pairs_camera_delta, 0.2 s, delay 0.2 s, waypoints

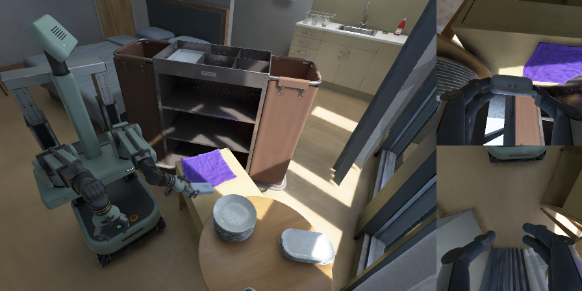R -406 346 865, 2 81 59, 76 -39 52, 45, tips 0 -32 145, 12 30 147, -12 30 147. L -127 217 1122, 61 34 72, -45 -60 67, 57, tips 0 41 145, 12 -35 146, -12 -31 146. Camera 1594, 6 -76 -64

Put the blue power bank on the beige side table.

R: position x=+0 y=+0 z=+0 rotation rx=-0.1 ry=+0.0 rz=+0.0 grip=+1 thumb thumb_x=+0 thumb_y=+0 thumb_z=+0 index index_x=+0 index_y=+0 index_z=+0 middle middle_x=+0 middle_y=+0 middle_z=+0 | L: position x=-15 y=+33 z=+19 rotation rx=+5.1 ry=+7.7 rz=-8.8 grip=-15 thumb thumb_x=+0 thumb_y=-33 thumb_z=-9 index index_x=+0 index_y=+31 index_z=-9 middle middle_x=+0 middle_y=+20 middle_z=-6
